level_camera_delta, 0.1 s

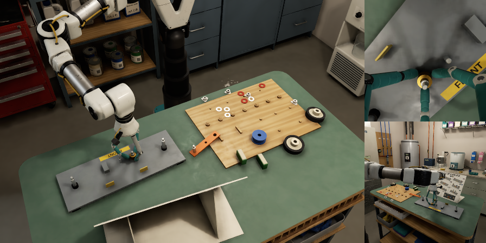R -209 1039 803, 1 100 -1, -67 2 75, 27, tips 0 -20 200, 17 9 199, -17 9 199. Base. Camera 1066, -2 73 68, 100 2 0

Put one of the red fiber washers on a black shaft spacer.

R500500500500500500504t500498500i502501500m498501500
